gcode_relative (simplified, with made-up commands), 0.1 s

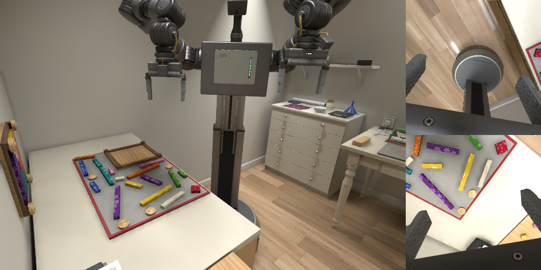R 539 -261 416, 0 0 -100, 0 100 0, 110. L 590 185 468, 0 0 -100, 0 -100 0, 110. Base. Camera 1308 -61 562, -93 -8 -35, -9 100 3

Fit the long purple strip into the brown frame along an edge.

M100 (base) 15.1 0.3 2.7
